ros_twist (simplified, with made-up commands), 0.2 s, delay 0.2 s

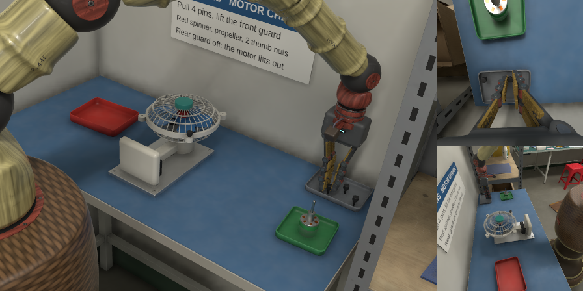R 729 -230 840, -2 0 -100, -20 98 1, 12. Base. Camera -216 -705 1565, 63 56 -54, 70 -71 9

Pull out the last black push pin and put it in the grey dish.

twist: {linear: {x: 0.000, y: 0.000, z: 0.000}, angular: {x: 0.00, y: 0.00, z: 0.00}}
gripper: {position: 0.022}
cmd_vel: {linear: {x: 0.000, y: 0.000}, angular: {z: 0.00}}
